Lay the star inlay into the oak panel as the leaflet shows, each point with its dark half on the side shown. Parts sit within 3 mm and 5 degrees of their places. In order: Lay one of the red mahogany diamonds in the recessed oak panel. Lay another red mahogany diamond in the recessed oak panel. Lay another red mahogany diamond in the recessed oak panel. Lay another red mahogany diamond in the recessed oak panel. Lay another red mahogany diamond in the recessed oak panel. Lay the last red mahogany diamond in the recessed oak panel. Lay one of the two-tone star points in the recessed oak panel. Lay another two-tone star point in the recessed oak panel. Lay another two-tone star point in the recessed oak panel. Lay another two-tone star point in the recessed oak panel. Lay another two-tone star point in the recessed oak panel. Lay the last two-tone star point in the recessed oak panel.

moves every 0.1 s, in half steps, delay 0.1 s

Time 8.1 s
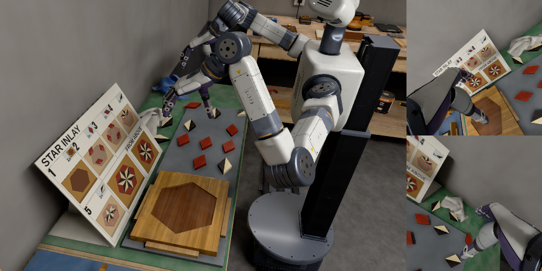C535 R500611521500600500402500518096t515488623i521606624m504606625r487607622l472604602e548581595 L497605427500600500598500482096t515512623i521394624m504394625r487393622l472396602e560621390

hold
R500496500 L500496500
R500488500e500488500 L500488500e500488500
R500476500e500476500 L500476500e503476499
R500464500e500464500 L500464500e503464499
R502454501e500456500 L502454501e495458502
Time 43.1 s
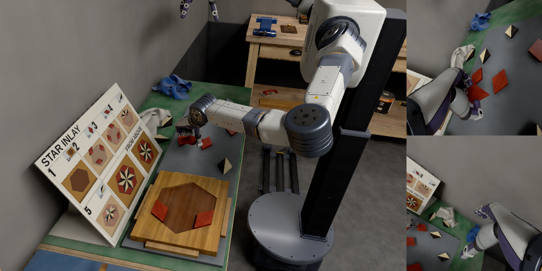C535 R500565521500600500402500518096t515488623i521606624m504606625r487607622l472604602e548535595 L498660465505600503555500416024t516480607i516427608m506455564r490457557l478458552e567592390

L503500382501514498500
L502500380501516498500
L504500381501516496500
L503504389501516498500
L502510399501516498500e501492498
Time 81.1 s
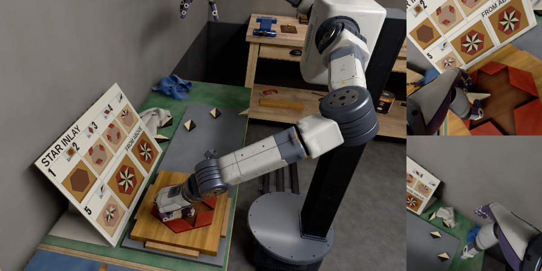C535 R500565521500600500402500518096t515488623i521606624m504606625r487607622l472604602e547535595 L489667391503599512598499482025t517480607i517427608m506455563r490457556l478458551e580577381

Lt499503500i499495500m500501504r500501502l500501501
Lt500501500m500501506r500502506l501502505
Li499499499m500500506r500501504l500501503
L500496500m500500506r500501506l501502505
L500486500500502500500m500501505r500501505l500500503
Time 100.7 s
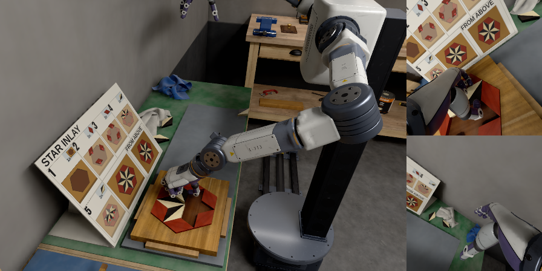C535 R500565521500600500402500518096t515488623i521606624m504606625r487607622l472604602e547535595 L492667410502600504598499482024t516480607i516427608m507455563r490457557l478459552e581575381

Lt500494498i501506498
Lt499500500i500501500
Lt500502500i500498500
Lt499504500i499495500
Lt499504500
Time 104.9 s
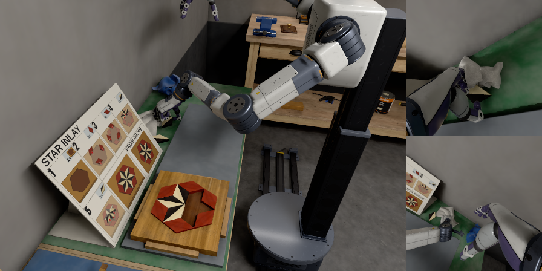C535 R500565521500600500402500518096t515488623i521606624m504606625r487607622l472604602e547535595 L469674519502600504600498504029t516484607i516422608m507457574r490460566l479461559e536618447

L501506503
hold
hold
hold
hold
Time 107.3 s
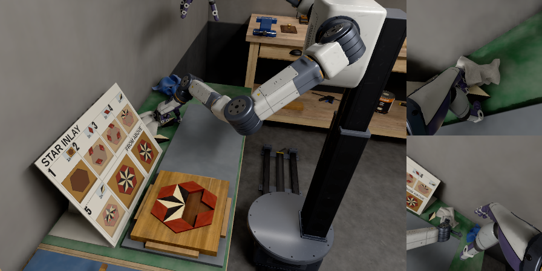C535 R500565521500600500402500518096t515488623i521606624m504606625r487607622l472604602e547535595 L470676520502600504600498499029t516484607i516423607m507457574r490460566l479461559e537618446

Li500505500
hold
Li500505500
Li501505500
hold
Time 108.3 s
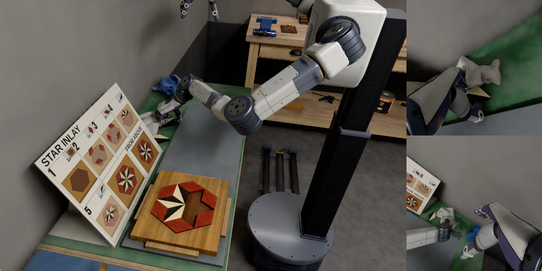C535 R500565521500600500402500518096t515488623i521606624m504606625r487607622l472604602e547535595 L470675520502600504600498499026t516484608i517430608m507457573r490460565l479461559e537618446

Lt500495498i501506499m500500497r499499498l501499498
Lt500494497i501507498m500500497r499499498
Li501508498m500500497r500499498l500499498
L499506497t499493497r500500497
Lt499493497i501509498m500499498r500499497l500500498
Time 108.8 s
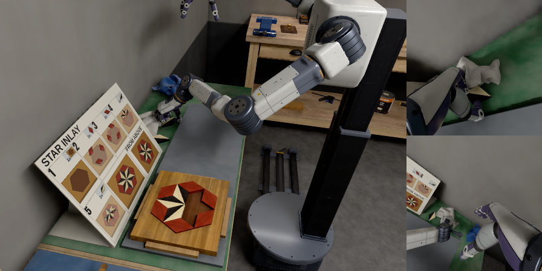C535 R501565521500600500402500518096t515488623i521606624m504606625r487607622l472604602e547535595 L470675520501600504600499499024t517482608i517430607m507457568r490459561l479460555e537618446

Lt500493497i501507499m500499498l500499498
Lt501492498i501506500m500499498r500499498
Lt501492498i501506500m500500498l500499498
Lt501491498i501507499m500500498r500499498
Lt501491497i501507499m500500498
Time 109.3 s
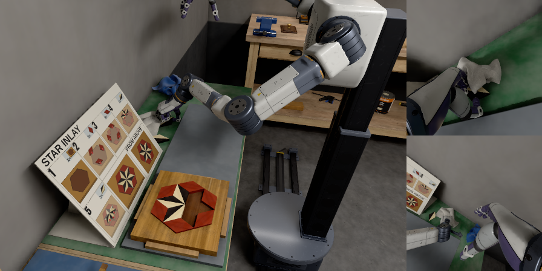C535 R501565521500600500402500518096t515488623i521606624m504606625r487607622l472604602e547535595 L470675520501600504600499499012t517475606i519440605m507456565r490458558l478459552e537618446

Lt501492497i501507499m500499498l500500499
Lt500492497i501506499r500500499
Lt500492497i501506499
Lt500492497i500506500
Lt500493497i500506500
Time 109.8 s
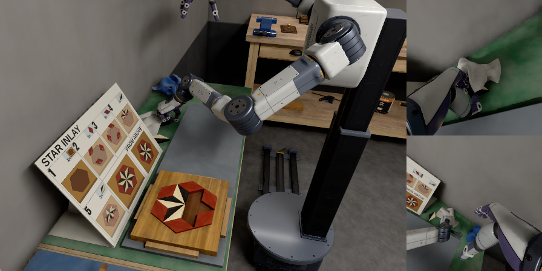C535 R501565521500600500402500518096t515488623i521606624m504606625r487607622l472604602e547535595 L470675520501600504600499499001t518467605i520448604m507455563r490457556l478459551e537618446

Lt501495499i501505500
Lt501495499i501505499
L503502499i501505499
L502494501t500494498i500506498
L502482501t500493497i499507497
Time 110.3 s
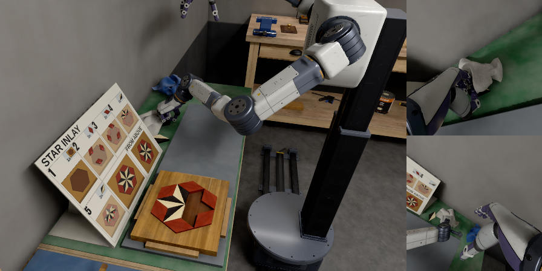C535 R501565521500600500402500518096t515488623i521606624m504606625r487607622l472604602e547535595 L470675519501600504600499500000t518462604i522452605m507455563r490457556l478459551e537618446

L504468499t500492497i499507497
L500506500t501491497i500507496
Li501508495
hold
Lt502490495
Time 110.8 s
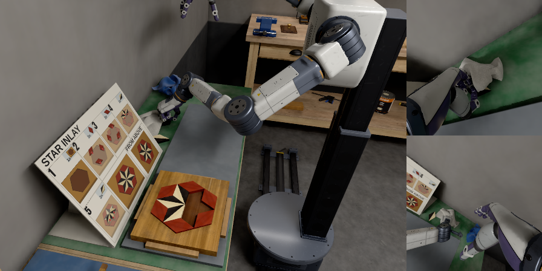C535 R500565521500600500402500518096t515488623i521606624m504606625r487607622l472604602e547535595 L470675520502600504600498499000t517462606i520452607m507455563r490457556l478459551e537618446

Lt502490495
hold
hold
hold
hold
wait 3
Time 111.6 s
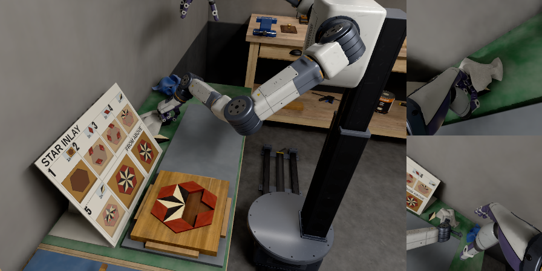C535 R500565521500600500402500518096t515488623i521606624m504606625r487607622l472604602e547535595 L470674520502600504600498499000t517462606i520452607m507455563r490457556l478459551e537618446

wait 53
L501490496t502491495i502508494
L505480493t502495497i501502497m500501503r500501502l501500501
L510466489495500502500t501501500i499493500m500503506r500501504l501501503
L519456488492500504500t500505501i498488501m500501509r500502508l501502507
L525450488492500504500i498489501m500501508
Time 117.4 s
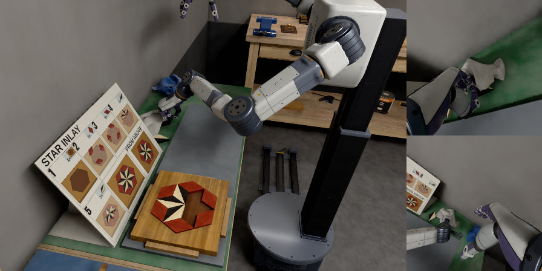C535 R500565521500600500402500518096t515488623i521606624m504606625r487607622l472604602e547535595 L472670518501600502600499499000t518462605i520448607m507457567r490458559l479459553e537617444

L525454488t500504501m500499505e495484477
L517470493r500500502l500500502
Lr500500502
Ll500500501
L499500502
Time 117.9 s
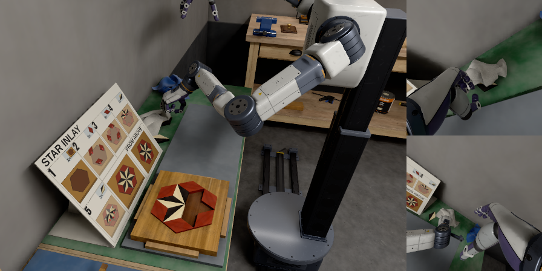C535 R500565521500600500402500518096t515488623i521606624m504606625r487607622l472604602e547535595 L476662516500600500600500500004t518467607i518439607m507456574r490459566l479461559e536615440

hold
hold
L508500501499502496500t500506500i499494500
L519500500501502490500t499516501i498482500
L525502500501504485500t497519510i497475514
L530506500499504485500t498524517i498468518
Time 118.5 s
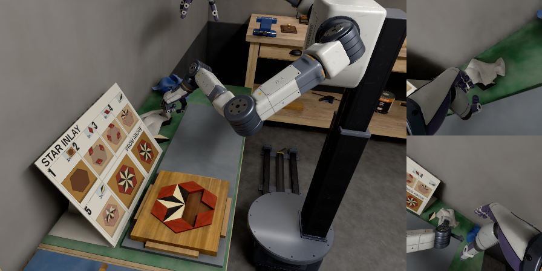C535 R500565521500600500402500518096t515488623i521606624m504606625r487607622l472604602e547535595 L477662516503600500600497499014t517473607i517432608m507456574r490459566l479461559e536615440

L526510498498504487500t499531514i500472512
L522512499500502487500t501525506i501484501
L511514500t500514500
L504514501t500505499
L500512500t499501500
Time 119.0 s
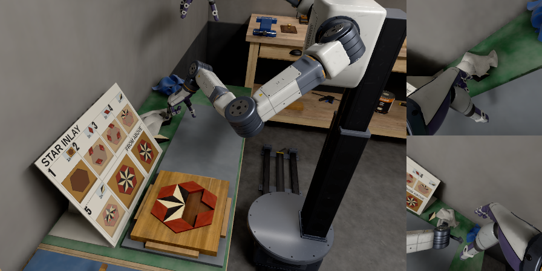C535 R500565521500600500402500518096t515488623i521606624m504606625r487607622l472604602e547535595 L483664516513599500599487496069t516511623i515397625m507456574r490459566l479461559e537615439

L500508500
hold
hold
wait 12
L500506506
L502510511
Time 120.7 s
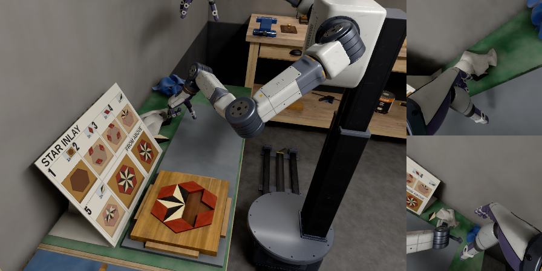C535 R500565521500600500402500518096t515488623i521606624m504606625r487607622l472604602e547535595 L484666516514599500599486496070t515512623i515398625m507456574r490459566l479461559e537616439

L502512511
L501512504
L500510500
L501506498
hold
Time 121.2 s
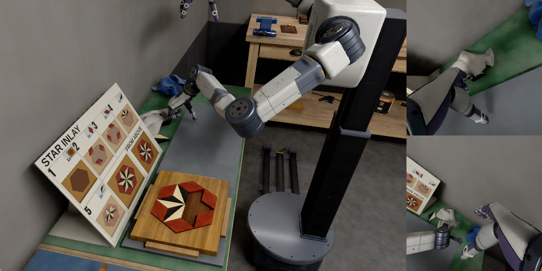C535 R500565521500600500402500518096t515488623i521606624m504606625r487607622l472604602e547535595 L484669518514599500599486496070t515512623i515398625m507456574r490459566l479461559e538617441

L500502500
Li500495498
hold
Li500494498
Li500493498
hold
Li500496498
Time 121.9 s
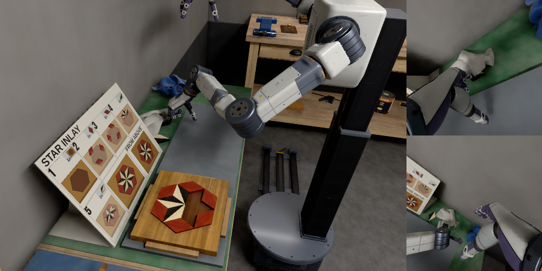C535 R500565521500600500402500518096t515488623i521606624m504606625r487607622l472604602e547535595 L484669518513599500599487496072t515512623i515394624m507456574r490459566l479461559e538617441

Li500499500
hold
hold
Li500501500
hold
hold
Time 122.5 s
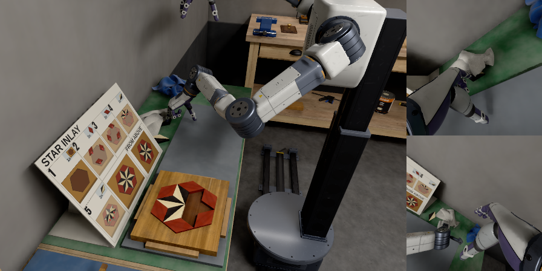C535 R500565521500600500402500518096t515488623i521606624m504606625r487607622l472604602e547535595 L484669518514599500599486496072t515512623i515393623m507456574r490459566l479461559e538617441

hold
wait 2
L502502501
L509502499
L517502500
L523502502
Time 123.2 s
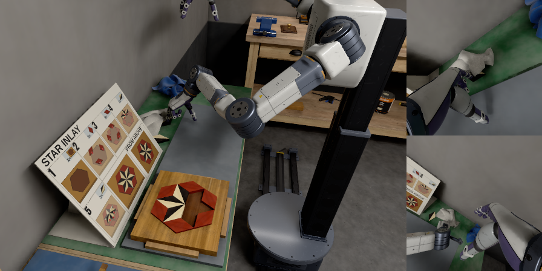C535 R500565521500600500402500518096t515488623i521606624m504606625r487607622l472604602e547535595 L484669518514599500599486496072t515512623i515394623m507456574r490459566l479461559e538618441

L526500505i500501501
L524500510
L522500516e497500508
L517502523
L510500525
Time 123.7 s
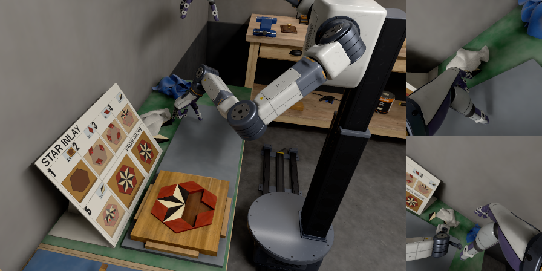C535 R500565521500600500402500518096t515488623i521606624m504606625r487607622l472604602e547535595 L491669520513599500599487496072t515512623i515394624m507456574r490459566l479461559e539619441

L505500517
hold
hold
L500500500
hold
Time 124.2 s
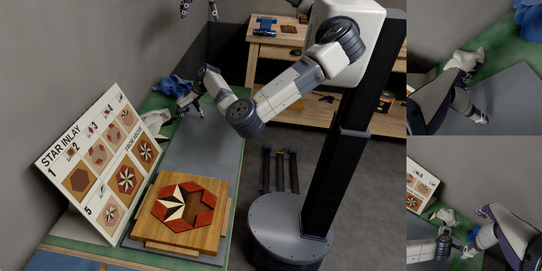C535 R500565521500600500402500518096t515488623i521606624m504606625r487607622l472604602e547535595 L492669523514599500599486496071t515512623i515395624m507456574r490459566l479461559e539619443

L497496497
L494492487
L485488478
L471492473
L466498477
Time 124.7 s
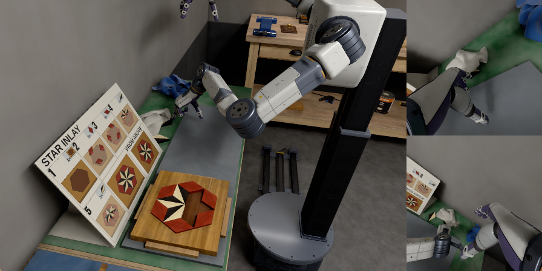C535 R500565521500600500402500518096t515488623i521606624m504606625r487607622l472604602e547535595 L490668520514599500599486496071t515512623i515395624m507456574r490459566l479461559e538618441

L471506486
L482510496
L493510502
L499508502
hold
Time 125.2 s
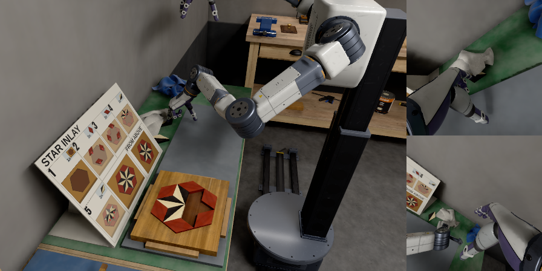C535 R500565521500600500402500518096t515488623i521606624m504606625r487607622l472604602e547535595 L484669518514599500599486496071t515512623i515395624m507456574r490459566l479461559e538617441

hold
hold
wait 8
L501504498
L504504499
L509506499
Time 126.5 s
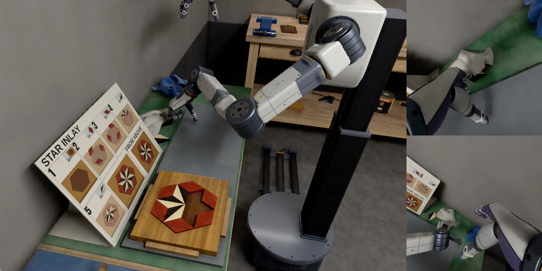C535 R500565521500600500402500518096t515488623i521606624m504606625r487607622l472604602e547535595 L485669518513599500599487496072t515512623i515394624m507456574r490459566l479461559e538618440

L515506499
L519504500
L520504505i499504502
L520504509i500505502
L521504514i500505502
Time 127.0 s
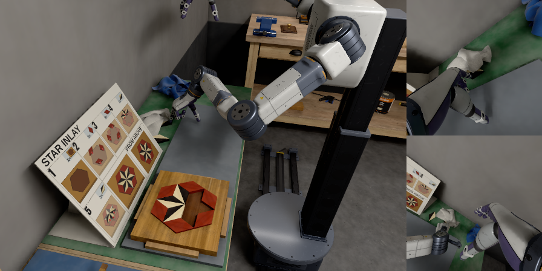C535 R500565521500600500402500518096t515488623i521606624m504606625r487607622l472604602e547535595 L489670518513599500599487496072t515512623i514393623m507456574r490459566l479461559e539619440

L519504517
L516504520i501503501
L514504522
L507502517i501500500
Li500498499
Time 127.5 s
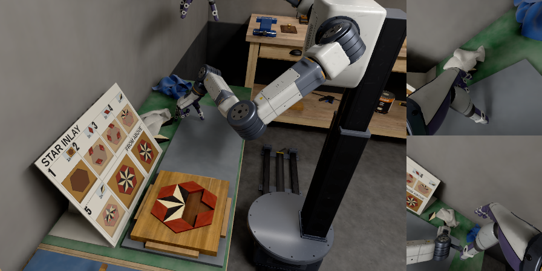C535 R500565521500600500402500518096t515488623i521606624m504606625r487607622l472604602e547535595 L492670522513599500599487496070t515512623i515397625m507456574r490459566l479461559e540620442

Li500498499
hold
Li500499500
hold
hold
hold
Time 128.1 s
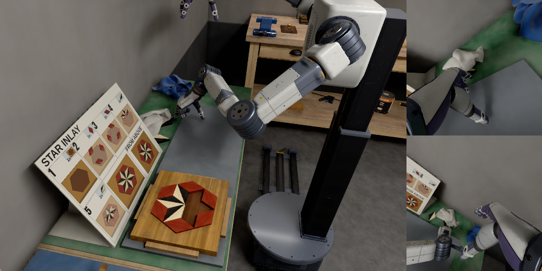C535 R500565521500600500402500518096t515488623i521606624m504606625r487607622l472604602e547535595 L492670523514599500599486496072t515512623i515394624m507456574r490459566l479461559e539620443

hold
L496494492
L491490488
L479490488
L468496493
L460500499
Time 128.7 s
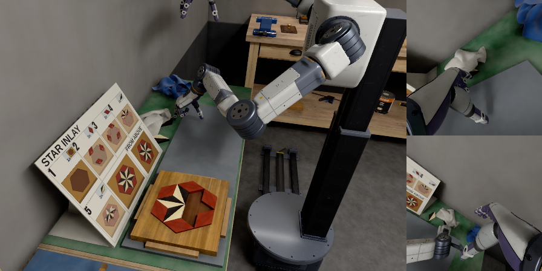C535 R500565521500600500402500518096t515488623i521606624m504606625r487607622l472604602e547535595 L489669521514599500599486496071t515512623i515395624m507456574r490459566l479461559e539619442

L457502502
L455500501
L455500501
L457502502
L459502503
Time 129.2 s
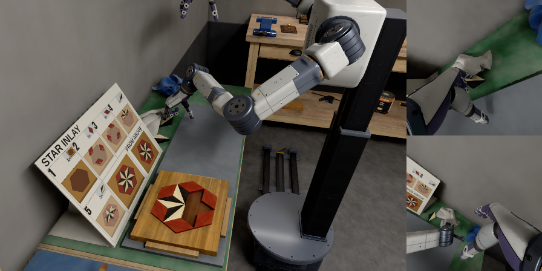C535 R500565521500600500402500518096t515488623i521606624m504606625r487607622l472604602e547535595 L480669521514599500599486496071t515512623i515395624m507456574r490459566l479461559e536617446

L463506502
L469508504
L476508502
L483504500e491490507
L492502499
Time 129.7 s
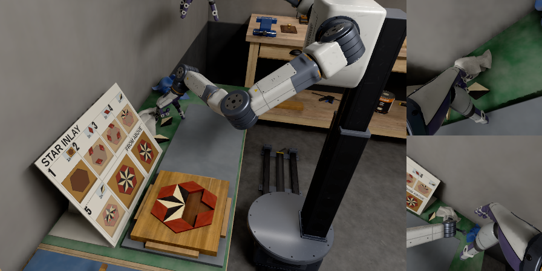C535 R500565521500600500402500518096t515488623i521606624m504606625r487607622l472604602e547535595 L471670522514599500599486496071t515512623i515395624m507456574r490459566l479461559e534616450

hold
hold
hold
L504490499499500515500t500485501i500511501
L509482499501504528500t500484500
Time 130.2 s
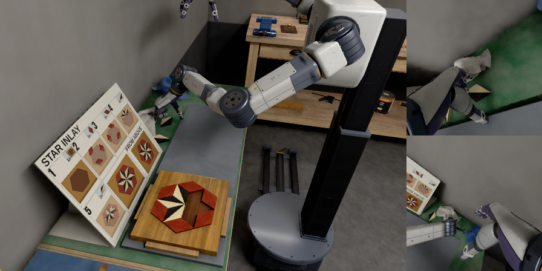C535 R500565521500600500402500518096t515488623i521606624m504606625r487607622l472604602e547535595 L470670521513599500599487496071t515511623i515395624m507456574r490459566l479461559e533615450

L509482499501518522500t500486498i500515497
L503488499501530509500t500491492i500513488
L498494499501538503500t501489485i501514483
L497498501502542501500t501490487i500507490
L496500499500542500500t500497499i500503499r500500499
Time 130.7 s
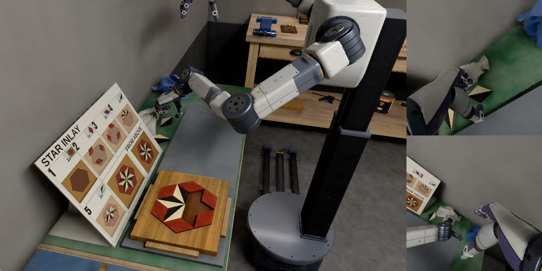C535 R500565521500600500402500518096t515488623i521606624m504606625r487607622l472604602e547535595 L470667521500600500597500475034t516487613i516421611m507456574r490459566l479461559e535615443

L498502499500542500500t501499497i500501498r500501500
L498504499500540500500t500499496
L498504499501540498500r500500501
L496504499501540498500e492478487
L498504499502542501500
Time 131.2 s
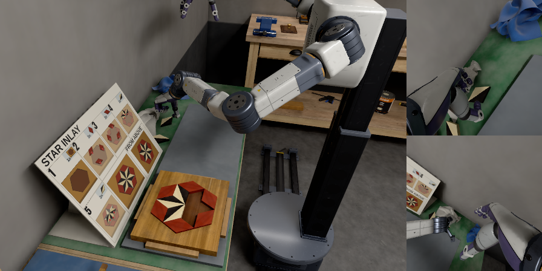C535 R500565521500600500402500518096t515488623i521606624m504606625r487607622l472604602e547535595 L470668521500600499582499443030t516484607i516422608m507456574r490460566l479461559e534611438

L497504501502542501500
L498506499500542500500
L498506499500540500500
L498506499500538500500
L498502499500524500500
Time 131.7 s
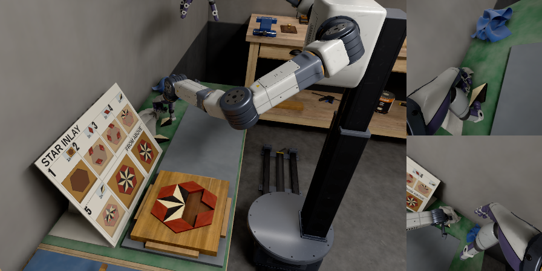C535 R500565521500600500402500518096t515488623i521606624m504606625r487607622l472604602e547535595 L469669521500600500556500417030t516484607i516422608m507456574r490460566l479461559e532607437

hold
hold
hold
L500518500500502500500
L500534500502504501500
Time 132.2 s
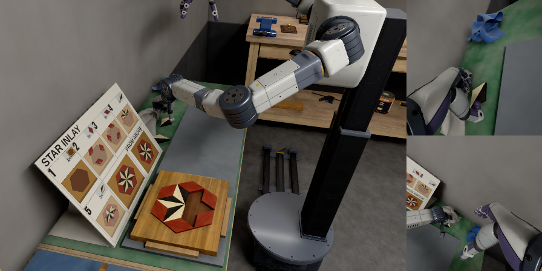C535 R500565521500600500402500518096t515488623i521606624m504606625r487607622l472604602e547535595 L469670521500600500550500413030t516484607i516422608m507456574r490460566l479461559e532607439

L501538498
L501526498500502500500
L500514500
hold
hold
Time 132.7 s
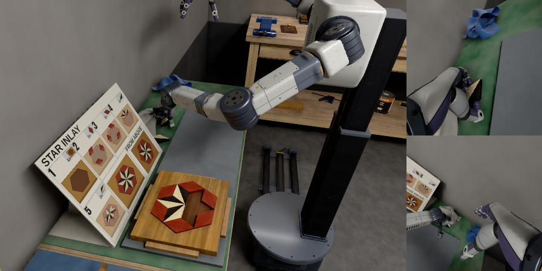C535 R500565521500600500402500518096t515488623i521606624m504606625r487607622l472604602e547535595 L469676521500600500548500412030t516484607i516422608m507456574r490460566l479461559e533610440

hold
Lt500495500i500505500
hold
Li501505500
Lt500501500i500501500
Lt501498499i501504498r500500499
Lt501494498i501507497m500500497r500500497l500500497
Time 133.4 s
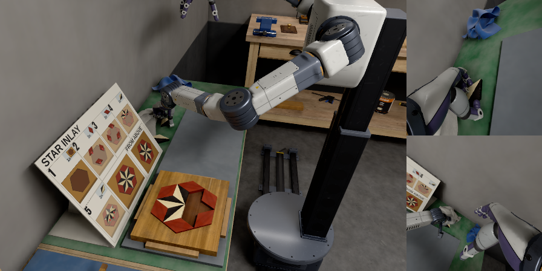C535 R500565521500600500402500518096t515488623i521606624m504606625r487607622l472604602e547535595 L469676521500600500548500412025t516481607i516426608m507456574r490460566l479461559e533610440

Lt500491498i501509497l501500497
Lt500493498i501506498m500500497r500500497
L500494500t500491498i501508498m500500497r500500497l501499498
L500480500i501509498m500500497r500500497l500500498
L502458494t501489497i502510497m500500497r500500497l500500498
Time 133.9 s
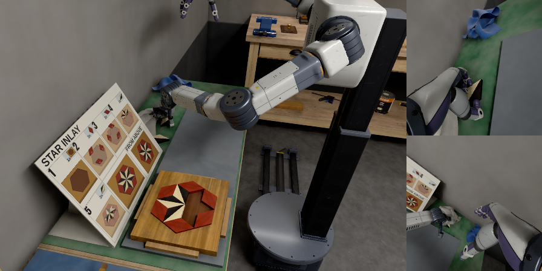C535 R500565521500600500402500518096t515488623i521606624m504606625r487607622l472604602e547535595 L469675521500600500548500412024t516480607i517427608m507456569r490460562l479460555e533609440

L506438483498502499500m500500497r500500497l500500498e492468468
L512432460498504499500e500462447
L520438431498504499500m500500497r500499497l500499498
L527460404498504499500
L529480392498504499500
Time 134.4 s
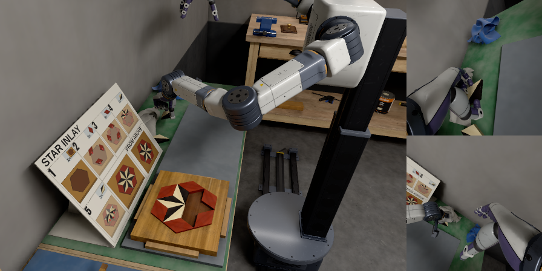C535 R500565521500600500402500518096t515488623i521606624m504606625r487607622l472604602e547535595 L473660509500600498546499411023t517480607i517427608m507456565r491459558l479459552e535601425

L531494388498504499500m500499498r499499499l500499499
L533500389499504497500
L532500390499504497500
L533500389496506499500r500499499
L531500388e555468434
